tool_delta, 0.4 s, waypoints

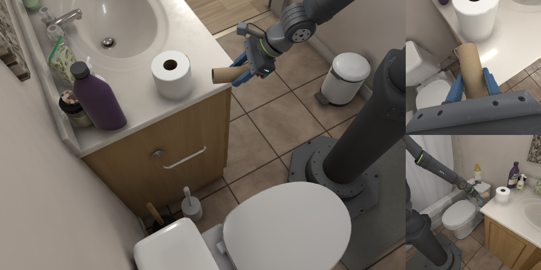R 61 699 570, -62 79 -2, -13 -7 99, 44. Camera 1612, -4 88 47, 100 4 0

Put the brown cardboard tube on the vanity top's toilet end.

R538605548487494527496
